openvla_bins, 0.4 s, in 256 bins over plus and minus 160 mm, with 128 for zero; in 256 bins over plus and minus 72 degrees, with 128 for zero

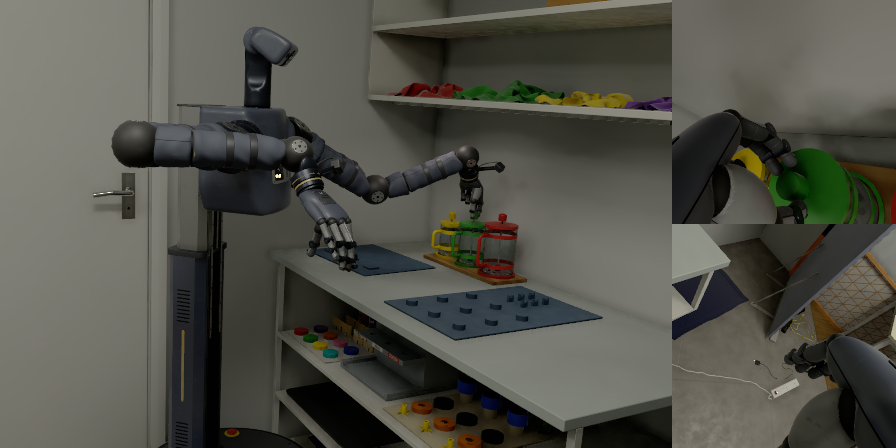R -10 66 1399, -6 98 19, 69 17 -70, 96, tips 15 -12 123, 21 106 124, 4 106 125, -13 107 122, -28 104 102. L 462 -34 2346, -5 98 18, -39 15 -91, 31, tips 15 -24 124, 24 -70 125, 6 -70 125, -10 -40 63, -22 -39 57. Base. Camera 565, 5 -98 -19

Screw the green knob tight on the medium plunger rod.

128 128 128 128 128 128 255 128 128 128 128 128 128 128 128 128 128 128 128 128 128 128 128 127 128 129 115 125 82 128 128 128 128 128 128 128 128 128 128 128 130 128 128 129 128 128 128
